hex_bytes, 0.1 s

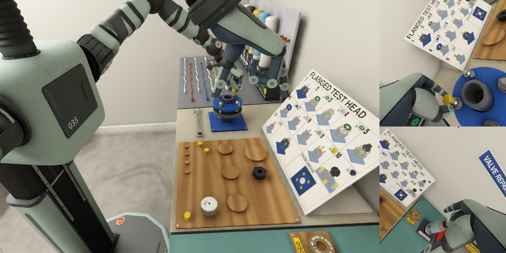R 80 146 277, -1 100 0, 99 1 -12, 61, tips 13 -11 103, 13 89 104, 5 37 62, -9 34 56. L 173 431 852, 0 100 0, -94 0 33, 7, tips 13 -25 104, 13 -52 105, 6 -38 53, -9 -36 47. Base. Camera 573, -4 59 81, 100 6 0

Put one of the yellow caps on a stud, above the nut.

8008008008008008003F88008008008008008008008008008008008008047F681C800800800FFF800800800800800800800800800800800800800800800
